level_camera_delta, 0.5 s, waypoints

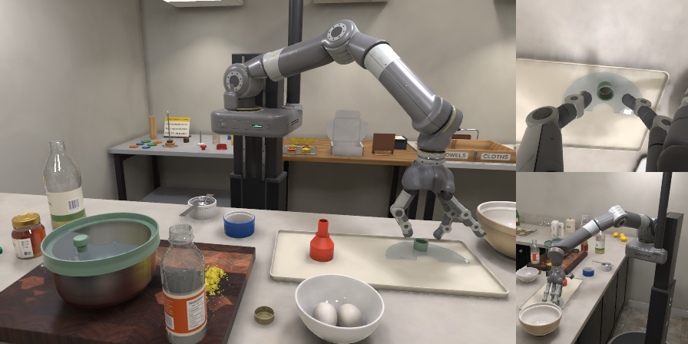R 409 386 806, 0 100 0, 100 0 -10, 50, tips 0 -29 176, 30 127 155, 0 44 178, -30 127 155. Base. Camera 445, 0 28 96, 100 0 0

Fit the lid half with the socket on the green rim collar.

R506525499500500500501t500500500i500501499m500500500r500500500 B500500500
